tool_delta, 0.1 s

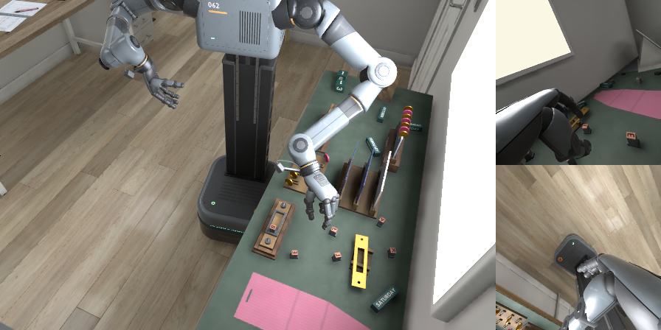R -232 789 1040, 91 39 -11, -35 89 28, 96, tips 17 -13 122, 29 106 123, 6 107 125, -18 107 121. L 225 903 605, 2 90 -43, -63 35 69, 25, tips 17 -18 123, 26 -75 125, 6 -43 74, -13 -40 66. Base. Camera 1009, 1 74 67, 100 -2 0

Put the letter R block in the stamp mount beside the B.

R502500500500500500500 L501499502500500500499t500500500i500501500m500500499r500500500 B537500500
